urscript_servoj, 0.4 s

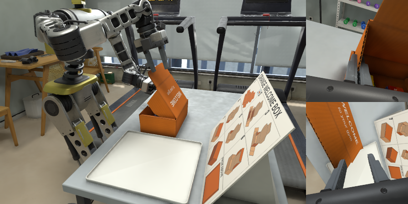R joints 81 42 -68 113 73 -98 -17, 464 -151 1024, 32 3 -95, 94 -12 32, 44. L joints 17 16 -65 108 -51 -72 77, 460 24 875, 98 1 -21, 2 -100 2, 2. Torso joints 412. Base. Camera 706 -935 1219, -30 88 -38, 95 32 -1
servoj([1.4191, 0.7358, -1.1924, 1.9718, 1.2734, -1.7122, -0.3041]) # right
rq_move(152) # right
servoj([0.2978, 0.2753, -1.1404, 1.8785, -0.8949, -1.2555, 1.3389]) # left
rq_move(250) # left
set_torso([0.412])
set_base([0.000, 0.000, 0.0000])

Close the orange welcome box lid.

servoj([1.4268, 0.5690, -1.2827, 1.9694, 1.2435, -1.7548, -0.2099]) # right
servoj([0.2981, 0.2735, -1.1407, 1.8792, -0.9008, -1.2577, 1.3388]) # left
rq_move(254) # left
set_torso([0.410])
